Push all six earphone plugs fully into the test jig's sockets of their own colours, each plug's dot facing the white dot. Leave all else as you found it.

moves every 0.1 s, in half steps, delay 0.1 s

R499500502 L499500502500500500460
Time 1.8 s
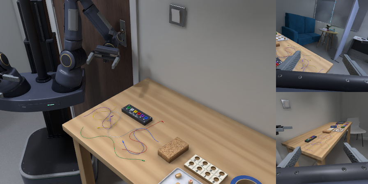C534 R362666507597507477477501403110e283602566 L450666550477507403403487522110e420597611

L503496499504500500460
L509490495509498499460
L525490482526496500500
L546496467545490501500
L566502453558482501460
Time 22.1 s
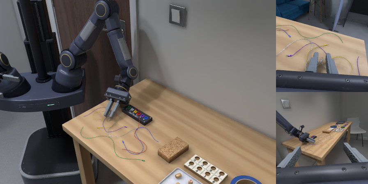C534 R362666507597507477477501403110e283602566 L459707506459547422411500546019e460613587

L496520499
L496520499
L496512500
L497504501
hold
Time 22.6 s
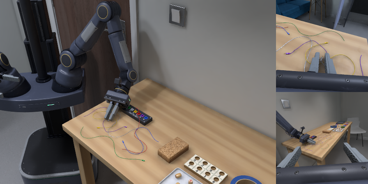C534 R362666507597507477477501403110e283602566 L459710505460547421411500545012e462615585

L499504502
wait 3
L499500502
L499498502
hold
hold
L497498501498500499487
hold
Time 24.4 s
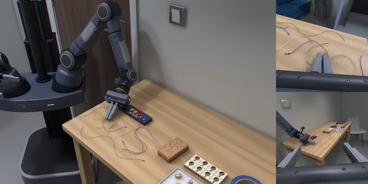C534 R362666507597507477477501403110e283602566 L459710505460547421411500545003e462615585

L509456506512508498500
L519442512524516494500
L528440516539524490500
L531452519552528484500
L534466518559526476500
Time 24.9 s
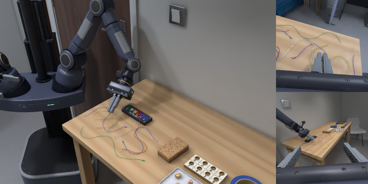C534 R362666507597507477477501403110e283602566 L462700507454560434416495554003e454609588

L536472519564524470500
L537478521563522461500
L539484522564520454500
L537490521558516446500
L536494519555516438500e486506454
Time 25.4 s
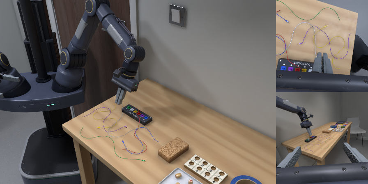C534 R362666507597507477477501403110e283602566 L472693512469594486425485565003e450608581

L534500518550516434500
L535510520544516434500
L535528520534514442500
L533544520524512456500
L521542513513508477500
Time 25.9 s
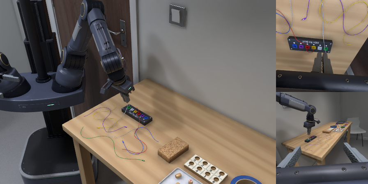C534 R362666507597507477477501403110e283602566 L482695517523593527428497570003e445609570

L506528507506504491500
hold
hold
hold
L499508502503500497500
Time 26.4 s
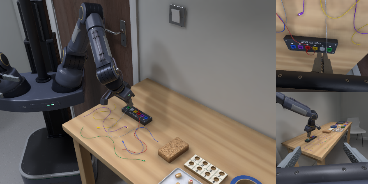C534 R362666507597507477477501403110e283602566 L484701518534588532431501572003e445610565

L501518503507500492500
L501520503
L499516502503500497500
hold
hold
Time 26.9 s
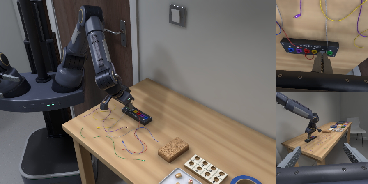C534 R362666507597507477477501403110e283602566 L485705519537586536431500572003e445612562

hold
L499504502
L499510504
L499512504
L499516504
hold
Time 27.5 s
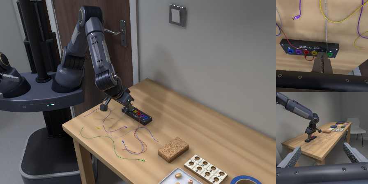C534 R362666507597507477477501403110e283602566 L485706519538586535431501572003e445613561

hold
hold
L499510504
L499512504
hold
hold
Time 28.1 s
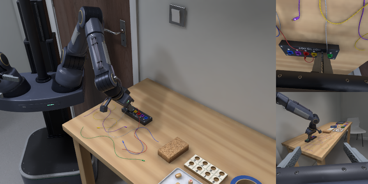C534 R362666507597507477477501403110e283602566 L485707519538585536431501572003e445613560

L499508504
L499504502499500504510
L499504502499500502507
L499504502499500502500
hold
hold
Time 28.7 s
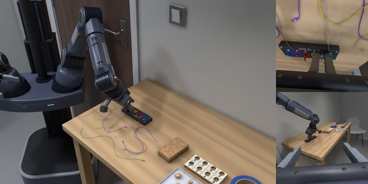C534 R362666507597507477477501403110e283602566 L484707518537586536431500572010e445613560

L499500502
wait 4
L498492499
L491478496499500502509
L476458484494502510500
L461444474487504521500
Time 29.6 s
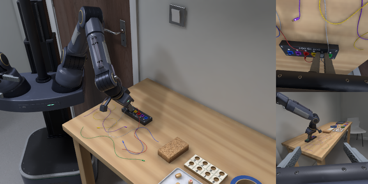C534 R362666507597507477477501403110e283602566 L484705518537586536431500572009e445613561

L458450470475508542500
L460470475464512559500
L468482478456516566500
L466488478454520568500
L463492474452522565500
